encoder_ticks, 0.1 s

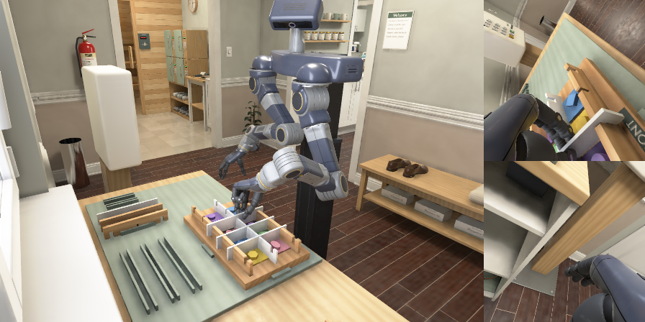R joints 84 -50 -3 122 36 -70 -94, 211 -240 786, 0 0 -100, 100 0 0, 96, tips 15 -12 123, 21 106 124, 4 106 125, -13 107 122, -28 104 102. L joints 95 29 -57 104 72 -103 -93, 373 358 939, 35 6 -93, -26 96 -4, 1, tips 15 -37 124, 24 -53 126, 6 -54 125, -9 -40 59, -20 -39 54. Torso joints 624. Base. Camera 656 1145 1448, -31 -87 -37, -94 33 1
3005,1475,2011,3436,2463,1250,976,96,15,-12,123,21,106,124,4,106,125,-13,107,122,-28,104,102,3125,2382,1404,3230,2862,880,987,1,15,-37,124,24,-53,126,6,-54,125,-9,-40,59,-20,-39,54,624,0,0,2048

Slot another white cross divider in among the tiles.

3005,1475,2011,3436,2463,1250,976,96,15,-12,123,21,106,124,4,106,125,-13,107,122,-28,104,102,3129,2373,1400,3224,2852,884,975,0,16,-44,122,23,-50,125,6,-52,124,-10,-40,59,-20,-39,54,624,0,0,2048
